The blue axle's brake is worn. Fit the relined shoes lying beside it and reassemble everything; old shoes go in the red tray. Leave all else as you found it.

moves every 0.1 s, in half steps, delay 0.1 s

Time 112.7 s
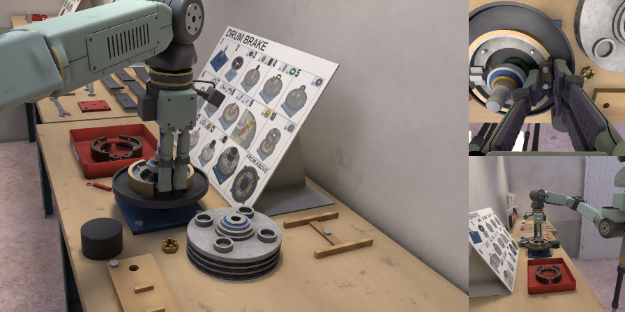C523 R476582421500600500544500410016e428535346

R499432502
R497422501500498500529
R492420505500494500500
R479428515500486500500
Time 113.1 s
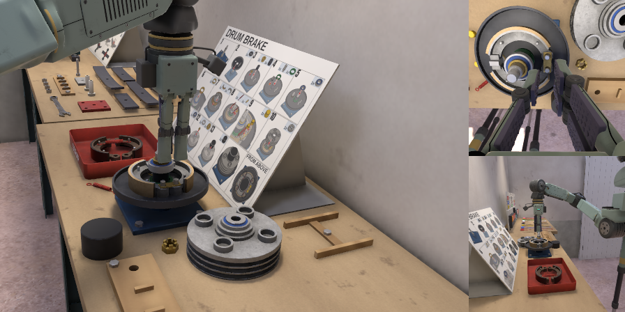C523 R475567422500600500545500411020e427529348

R453462534500476500500
R428496552500466500500
R417524559499462502500
R414538560499460502500
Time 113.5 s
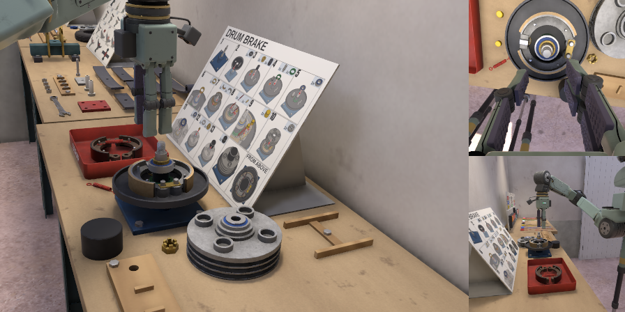C523 R464561430501600500562500421046e428525350

R420550557500462500500
R422562553502460501500
R430572548501460503500
R443578540501464503500
